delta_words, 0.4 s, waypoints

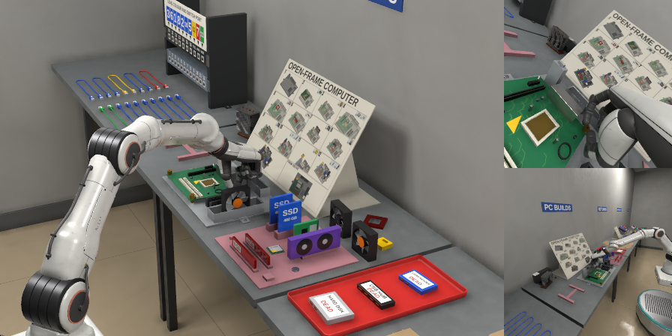R -37 1062 2143, 10 99 9, 71 -14 69, 0, tips 14 52 155, 34 76 157, 9 63 99, -14 58 89, -31 58 80. Base. Camera 1888, 0 42 91, 100 0 0

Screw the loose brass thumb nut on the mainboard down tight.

R down 1 tipaway 0t513507495i495494495m500500499r500500499l501500499 B500500500
